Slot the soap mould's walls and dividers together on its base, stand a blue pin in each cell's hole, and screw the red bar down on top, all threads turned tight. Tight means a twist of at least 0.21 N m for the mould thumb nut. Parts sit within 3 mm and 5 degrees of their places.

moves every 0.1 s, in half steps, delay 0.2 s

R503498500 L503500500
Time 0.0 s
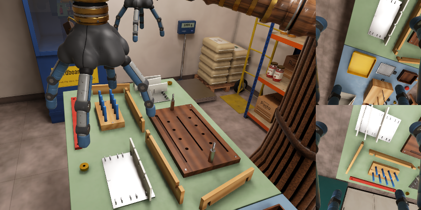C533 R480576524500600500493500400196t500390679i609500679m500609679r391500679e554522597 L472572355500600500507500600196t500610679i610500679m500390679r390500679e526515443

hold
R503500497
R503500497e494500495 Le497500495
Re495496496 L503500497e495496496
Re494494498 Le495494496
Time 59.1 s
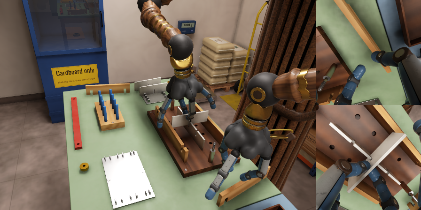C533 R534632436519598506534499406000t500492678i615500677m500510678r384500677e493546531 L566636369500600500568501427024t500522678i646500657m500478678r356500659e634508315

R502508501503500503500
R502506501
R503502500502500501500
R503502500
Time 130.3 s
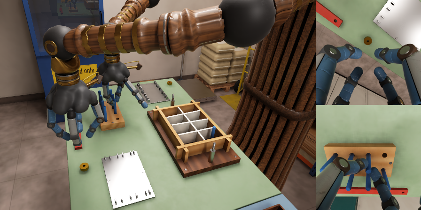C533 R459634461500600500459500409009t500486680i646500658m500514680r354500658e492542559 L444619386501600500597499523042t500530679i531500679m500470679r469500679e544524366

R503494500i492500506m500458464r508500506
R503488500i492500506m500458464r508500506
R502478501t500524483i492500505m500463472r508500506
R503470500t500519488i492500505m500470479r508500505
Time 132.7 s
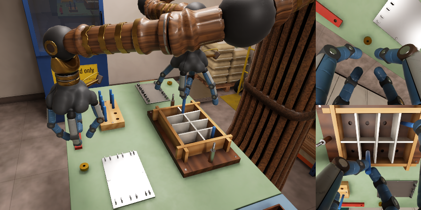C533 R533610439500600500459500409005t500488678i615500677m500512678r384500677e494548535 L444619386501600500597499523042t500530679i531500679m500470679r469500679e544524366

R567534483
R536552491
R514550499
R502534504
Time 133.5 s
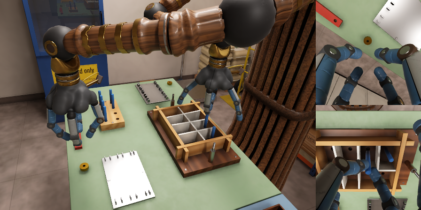C533 R554622433501600500459500409005t500488678i615500677m500512678r384500677e501557523 L444619386501600500597499523042t500530679i531500679m500470679r469500679e544524366

Ri499500501r502500501
Ri502500499m500479487r498500499
R499498504
Ri503500499r497500499
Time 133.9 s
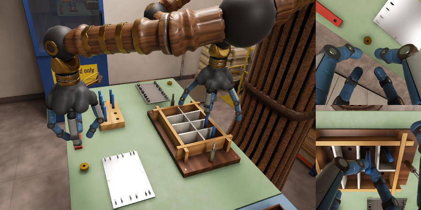C533 R554622433501600500459500409006t500487678i611500679m500513678r389500679e501557523 L444619386501600500597499523042t500530679i531500679m500470679r469500679e544524366

hold
hold
R502514501
R500530500502500501500
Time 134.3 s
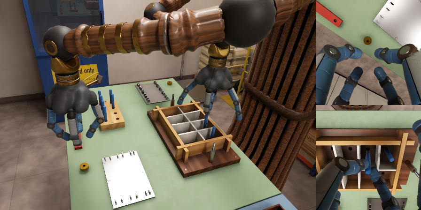C533 R553622434501600500459500409006t500487678i615500678m500513679r386500678e501557523 L444619386501600500597499523042t500530679i531500679m500470679r469500679e544524366

R502530501e503504500
R503524503e500502503
R502518501r499500499e502502504
R502514501
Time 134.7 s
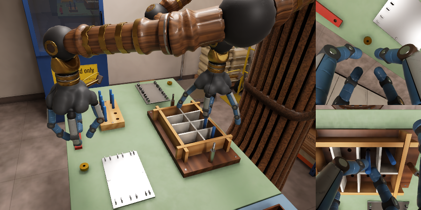C533 R553627433500600501459501409006t500487678i615500678m500513679r385500678e502558523 L444619386501600500597499523042t500530679i531500679m500470679r469500679e544524366

R503512503
R503510503
R502506501
hold
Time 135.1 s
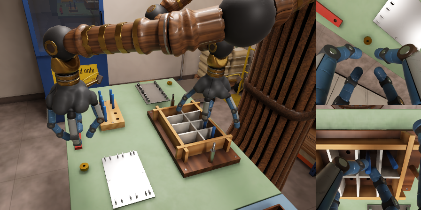C533 R553631433500600501459501409006t500487678i615500678m500513679r385500677e503559523 L444619386501600500597499523042t500530679i531500679m500470679r469500679e544524366

hold
hold
R502504504
R502512504
R502514501
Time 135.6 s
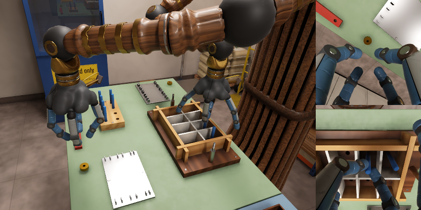C533 R553631433500600501459501409006t500487678i615500678m500513679r385500677e503559523 L444619386501600500597499523042t500530679i531500679m500470679r469500679e544524366

R502512501t500511494m500484491
Rt500504498m500494497
Rt500499500m500501500
Rt500499500m500501500
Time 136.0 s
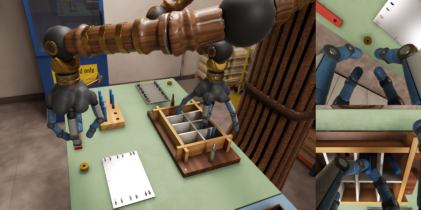C533 R553634433500600501459501409006t500487678i615500678m500513679r385500677e504560524 L444619386501600500597499523042t500530679i531500679m500470679r469500679e544524366

R500498503t500498500m500502500
R502494501t500498499m500502499
R502486501t500494499i506500497m500506499r494500497
R502474501t500494500i517500491m500507500r482500491
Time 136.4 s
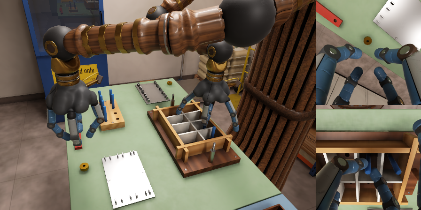C533 R553634434500600501459501409011t500485679i615500678m500515679r385500677e504560524 L444619386501600500597499523042t500530679i531500679m500470679r469500679e544524366

R502466501i523500486r480500489
R503464503i521500486m500503501r481500488e488484495
R500462503i514500489r487500490
R489458504i509500493r490500492
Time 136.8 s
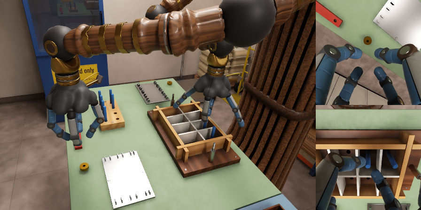C533 R553629433500600500459500409023t500479678i633500668m500522679r367500668e503559524 L444619386501600500597499523042t500530679i531500679m500470679r469500679e544524366

R474458507i506500495r494500494
R445468509r496500497
R419482513
R406492515e473468548
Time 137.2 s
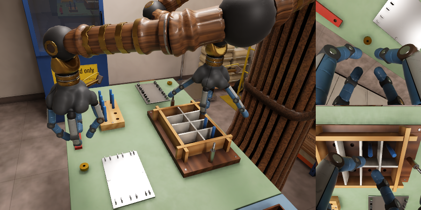C533 R549620434500600500459500409024t500478679i645500658m500522679r356500659e500555524 L444619386501600500597499523042t500530679i531500679m500470679r469500679e544524366

R402496514e474468546
R399498515e480472543
R402498514e484474541
R402496514e486474535
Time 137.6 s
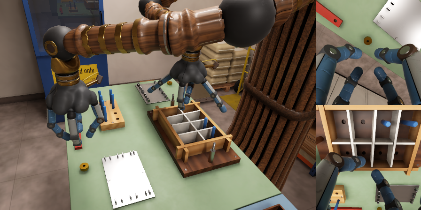C533 R528618437500600500459501409024t500478679i646500658m500522679r354500658e495549534 L444619386501600500597499523042t500530679i531500679m500470679r469500679e544524366

R403498516e487476531
R402498514e488478527
R399496515e489478522
R402498514e489476517
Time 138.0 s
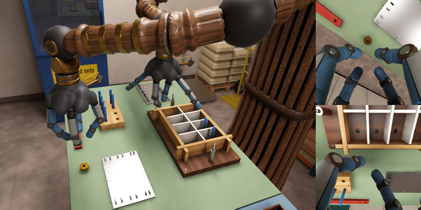C533 R506618440500600501459501409024t500478679i646500658m500522679r354500658e491543542 L444619386501600500597499523042t500530679i531500679m500470679r469500679e544524366

R402498514e490478512
R402496514e491480508
R402496514e492480504
R402496514e493482496
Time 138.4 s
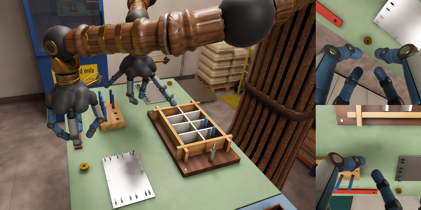C533 R483618443501600501459501409024t500478679i646500658m500522679r354500658e489538546 L444619386501600500597499523042t500530679i531500679m500470679r469500679e544524366

R403498513e492482491
R412506512e495488488
R424514512e497494485
R452524507
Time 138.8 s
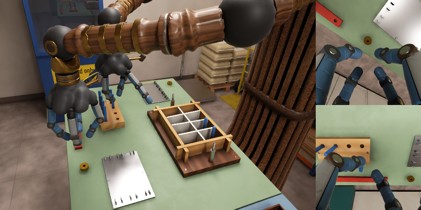C533 R461618446501600501459501409024t500478678i646500658m500522679r354500658e487534546 L444619386501600500597499523042t500530679i531500679m500470679r469500679e544524366

R476528504
R496520502
hold
hold
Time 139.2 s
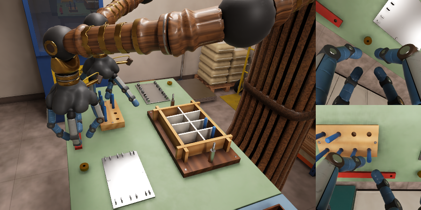C533 R451624447501600501459501409024t500478678i646500658m500522679r354500658e487534544 L444619386501600500597499523042t500530679i531500679m500470679r469500679e544524366

hold
hold
hold
R501498498
hold
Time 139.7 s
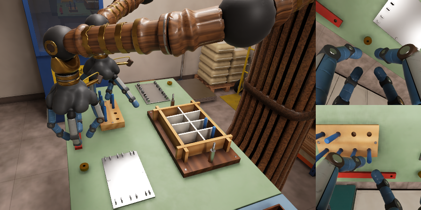C533 R451624447500600501459501409024t500478678i646500658m500522679r354500658e487535544 L444619386501600500597499523042t500530679i531500679m500470679r469500679e544524366

R503498500
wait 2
R503512500
R504526498497500500500
R504532498
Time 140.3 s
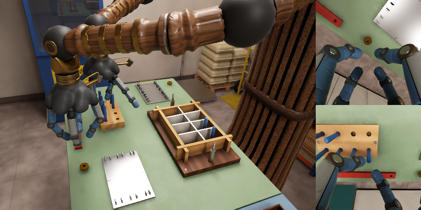C533 R451624447500600501459501409024t500478678i646500658m500522679r354500658e487535543 L444619386501600500597499523042t500530679i531500679m500470679r469500679e544524366

R502530501
R502524501
R503518503t500502501m500497500e502504486
R504512501t500504501m500495500
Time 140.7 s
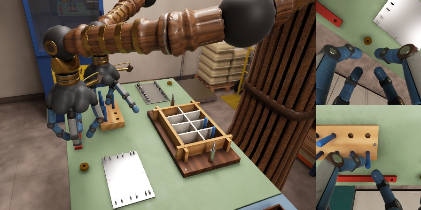C533 R451630446500600499459500409024t500478678i646500658m500522679r354500658e489539543 L444619386501600500597499523042t500530679i531500679m500470679r469500679e544524366

R502506501t500505500m500494500
Rt500506500m500494500
Rt500506499m500494499
Rt500505500m500494500
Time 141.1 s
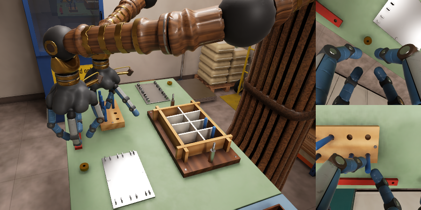C533 R452634446500600499459500409017t500482679i646500658m500518679r354500658e489539542 L444619386501600500597499523042t500530679i531500679m500470679r469500679e544524366

Rt500502499m500498499
Rt500512493i497500503m500482489r502500502
Rt500523483i492500506m500466474r505500505
R503498500t500531476m500457462r508500506
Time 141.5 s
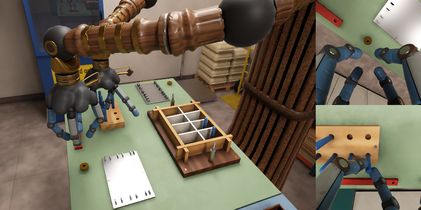C533 R451634446500600499459499409009t500486680i646500658m500515680r354500658e489539542 L444619386501600500597499523042t500530679i531500679m500470679r469500679e544524366

R503494500i492500506m500458464r508500507
R504488501t500529479i492500506r508500506
R503478503t500524483i492500505m500463471r508500506
R502470501t500519488i492500505m500470479r508500506
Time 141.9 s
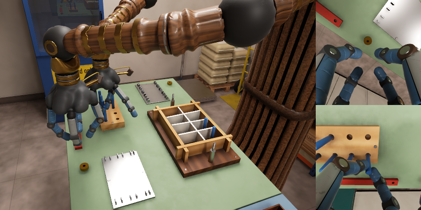C533 R451633446500600499459499409005t500489677i638500664m500513678r362500664e489539542 L444619386501600500597499523042t500530679i531500679m500470679r469500679e544524366

R503456500t500513492i492500505m500478486r508500505
R510440501i492500505m500479487r508500505
R531428500i491500505r503500502e487470510
R560428500t500516491i491500504m500477485r504500502e488472514
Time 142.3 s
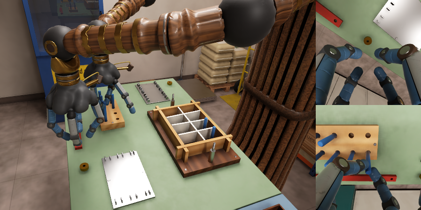C533 R452627447500600499459499409006t500488678i628500670m500513678r370500670e488537544 L444619386501600500597499523042t500530679i531500679m500470679r469500679e544524366

R587446502t500519488i492500504m500472481r502500501e497490516
R604468501501500498500t500522486m500468477r501500500e503506513
R611486502t500524483m500465473r502500501e506516508
R614494501t500527480m500461468e509520502
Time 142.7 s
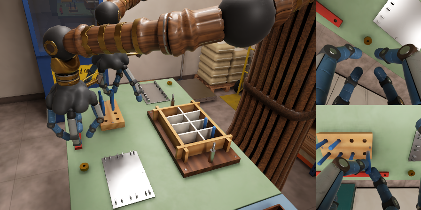C533 R463613447499600499459499409006t500488678i618500676m500513678r377500674e487532549 L444619386501600500597499523042t500530679i531500679m500470679r469500679e544524366

R615498500t500529478m500458464r504500502e510520498
R614498501e509522492
R614498501e509524489
R614498501r502500501e510526485
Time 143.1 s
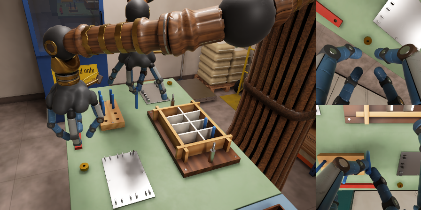C533 R487611447499600499459499409005t500488678i615500677m500513678r378500675e488536552 L444619386501600500597499523042t500530679i531500679m500470679r469500679e544524366

R614496501e510524479
R614498501e511526475
R612498500e511526468
R614498501e512528463
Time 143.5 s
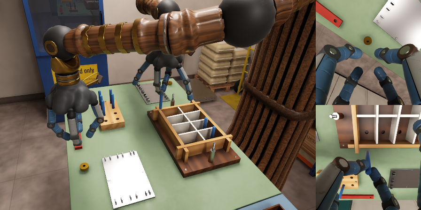C533 R512610447499600499459499409005t500489678i615500677m500513678r381500676e490541549 L444619386501600500597499523042t500530679i531500679m500470679r469500679e544524366

R614500501e515530460
R605508502e518532460
R580532501e520534473
R550552503e519530490
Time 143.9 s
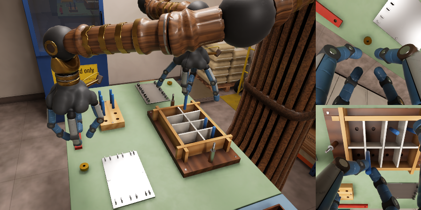C533 R536610447499600499459499409005t500489678i615500677m500513678r381500676e493547541 L444619386501600500597499523042t500530679i531500679m500470679r469500679e544524366

R523550504t500526481m500460467r501500500
R506538502t500527481m500459466
R502520501t500528479m500457464r501500500
R502504501t500524483i498500500m500463471r503500501
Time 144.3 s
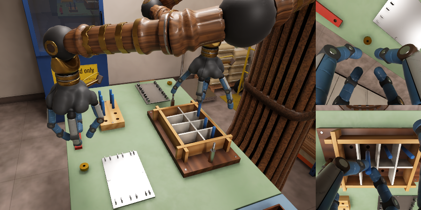C533 R548619447500600500459500409005t500489678i615500677m500513678r382500676e497554537 L444619386501600500597499523042t500530679i531500679m500470679r469500679e544524366

Rt500519487m500469477r504500501
Rt500514492i497500501m500477485r505500502
R502500501t500512493i500499500m500478486r502500501
R500512497i501500500
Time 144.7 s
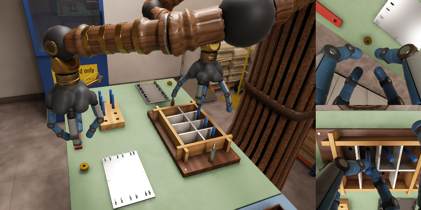C533 R548622447500600500459500409005t500488678i613500678m500513678r386500677e498555538 L444619386501600500597499523042t500530679i531500679m500470679r469500679e544524366

R498526496t500514492i502500499m500479486r498500499
R498530499
R502524501
R503518503i501500500
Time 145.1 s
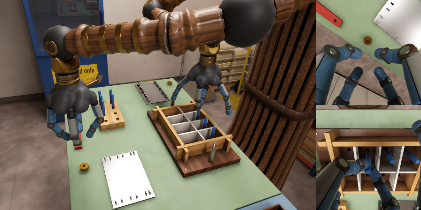C533 R548626447500600500459500409006t500487678i614500677m500513678r386500678e499556538 L444619386501600500597499523042t500530679i531500679m500470679r469500679e544524366

R503514503
R502512501
R502510501m500479487
R502508501t500516490m500477485
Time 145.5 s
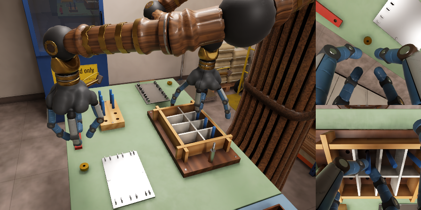C533 R548630447500600500459500409006t500487679i615500677m500512678r385500677e500557539 L444619386501600500597499523042t500530679i531500679m500470679r469500679e544524366

Rt500519488m500473482r499500500
Rt500522486m500469478
Rt500524483m500465473
R502506501t500528479m500460467
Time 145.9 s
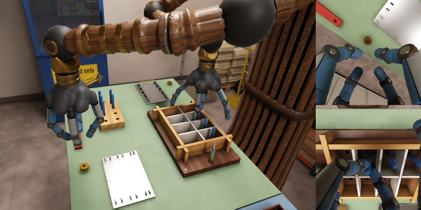C533 R548630447500600500459500409005t500488678i615500677m500512678r384500677e500557539 L444619386501600500597499523042t500530679i531500679m500470679r469500679e544524366

R502496501t500529478m500458465
R502484501
R500484500t500527480m500461468r501500500
R498490499t500522485i497500501m500467476r504500501
R500498500t500516490i494500502m500475483r506500502
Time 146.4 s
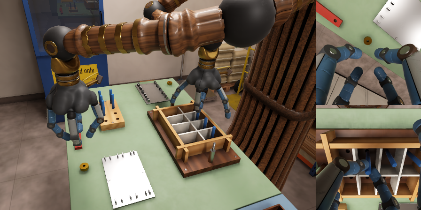C533 R548628447500600500459500409005t500488678i615500677m500512678r384500677e500557539 L444619386501600500597499523042t500530679i531500679m500470679r469500679e544524366

R502502501t500513492i496500501m500479487r503500501
R502508501i500499500r500501500
R502512501i503500499r497500499
R502512501e498498499
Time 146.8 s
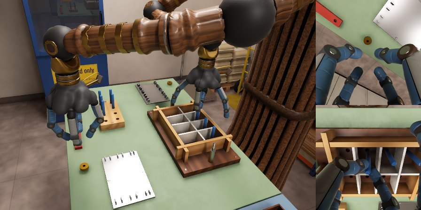C533 R547629446500600500459500409006t500487678i610500679m500513678r389500678e500557539 L444619386501600500597499523042t500530679i531500679m500470679r469500679e544524366

R502510501
R502508501t500516490i502500499m501477485r498500499
Rt500519488i502500499m501473481
Rt500521486m500469478
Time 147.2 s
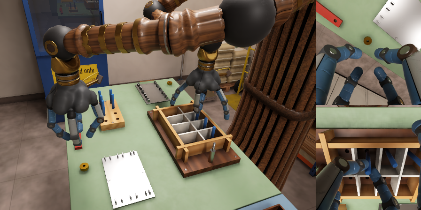C533 R547630446500600500459500409006t500488678i613500678m500513678r386500678e500557539 L444619386501600500597499523042t500530679i531500679m500470679r469500679e544524366

Rt500524484m500465474
R502504501t500528479m500460467
R503494503t500529478m500459465
R503486503
R506484502t500527481m500461469
R510488503t500522485i497500502m501468476r503500502
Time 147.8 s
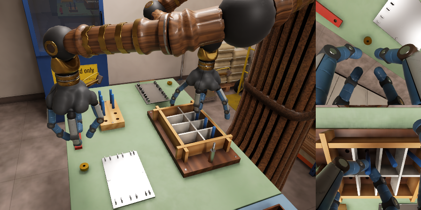C533 R547630446500600500459500409005t500488678i615500677m500512678r385500677e500557539 L444619386501600500597499523042t500530679i531500679m500470679r469500679e544524366

R507496504t500517490i494500503m501475484r506500503
R503504503t500513492i496500502m501480487r504500502
R502510501i500500499r501500500
R502512501i503500499m500480487r497500499
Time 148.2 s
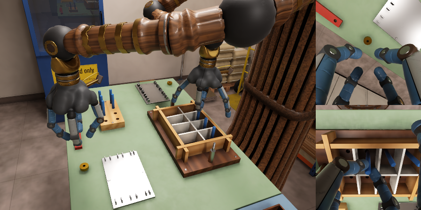C533 R548628447500600500459500409005t500488678i612500679m500512678r388500679e499557538 L444619386501600500597499523042t500530679i531500679m500470679r469500679e544524366

R502512501
R502510501
R502506501t500516491i501500499m500478486r498500499
R502506501t500519488i501500499m500474482
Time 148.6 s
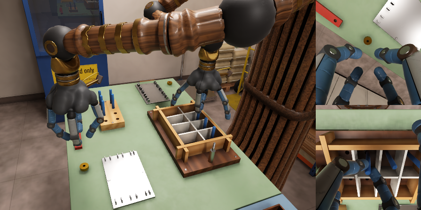C533 R548630447500600500459500409006t500487678i614500678m500512678r386500678e500558539 L444619386501600500597499523042t500530679i531500679m500470679r469500679e544524366

Rt500522486m500469478
Rt500524483m500466474
R502504501t500528479i501500500m500461468
R502494501t500530478m500459466
R502484501
R497482500t500527481i499500500m500461469r501500500
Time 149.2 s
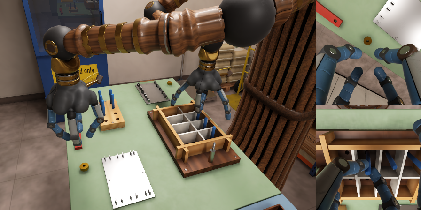C533 R548630447500600500459500409005t500488678i615500677m500512678r385500677e500558539 L444619386501600500597499523042t500530679i531500679m500470679r469500679e544524366

R493490499t500522485i496500501m500468476r504500501
R494498498t500517490i494500502m500475484r506500502
R500504500t500513492i497500501m500480488r503500501
R502508501i501500500r499500500
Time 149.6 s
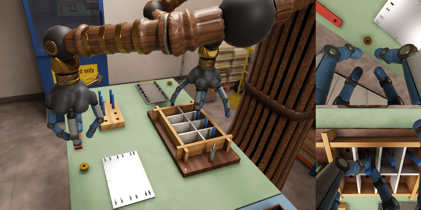C533 R547628446500600500459500409005t500488678i614500677m500512678r386500678e499557539 L444619386501600500597499523042t500530679i531500679m500470679r469500679e544524366

R502510501i503500499r497500499
R502512501
R503512503e498498499
Ri502500499r498500499
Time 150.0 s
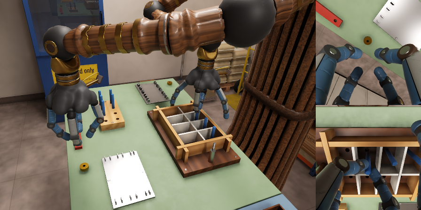C533 R547630446500600500459500409006t500487678i613500678m500513678r387500678e500557539 L444619386501600500597499523042t500530679i531500679m500470679r469500679e544524366

R502506501t500517490m500475484
Rt500520487m500471480
Rt500523485m500467476
R502504501t500527481m500462470r499500500
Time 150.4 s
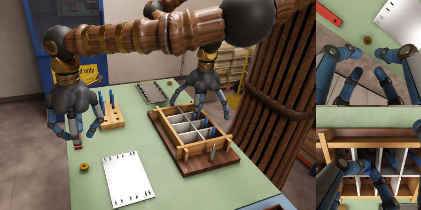C533 R547630446500600500459500409005t500488678i615500677m500513678r385500677e500557539 L444619386501600500597499523042t500530679i531500679m500470679r469500679e544524366

R502494501t500529478m500459465
R503482503
R503474503t500527480m500461468r501500500
R506472502t500522485i497500502m500468476r504500501
R506472502t500516490i494500503m500475484r506500502
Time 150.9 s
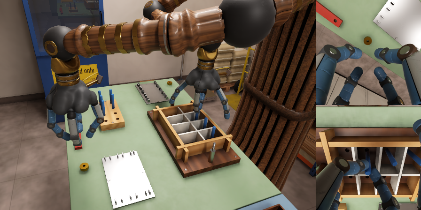C533 R547629446500600500459500409004t500488678i615500677m500512678r384500677e499557539 L444619386501600500597499523042t500530679i531500679m500470679r469500679e544524366

R506474502t500513493i496500502m500480488r503500501
R503484503t500513492i499500500r499500500
Ri503500499
hold
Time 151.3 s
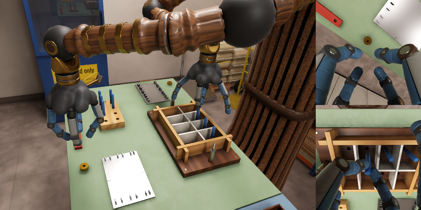C533 R548623446500600499459500409005t500488678i611500679m500513678r389500679e498555538 L444619386501600500597499523042t500530679i531500679m500470679r469500679e544524366

Ri503500499r498500499
R503502503
R505512504
R503522505
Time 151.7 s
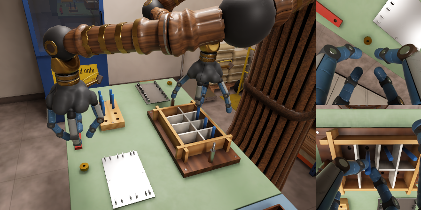C533 R548622447500600500459500409006t500488678i614500678m500513678r386500678e498555538 L444619386501600500597499523042t500530679i531500679m500470679r469500679e544524366

R502526504
R502524501
R502518501
R503514503e501498498
